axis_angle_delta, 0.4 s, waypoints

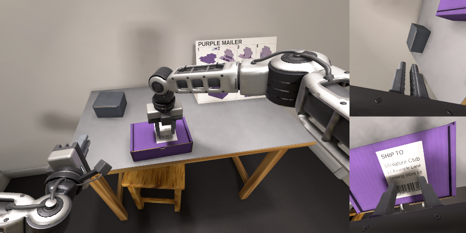R 500 -37 862, 0 0 -100, 4 -100 0, 42. L 436 202 933, 98 5 -21, -21 -1 -98, 10. Base. Camera 121 -13 1295, 72 -11 -69, -15 -99 0

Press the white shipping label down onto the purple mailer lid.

right position: -0.2 0.1 -0.6; rotation: -0.19 0.98 0.07 0.2
left position: 0.0 0.1 -0.1; rotation: 0.27 -0.13 0.95 0.2
base: 0.0 0.0 0.0
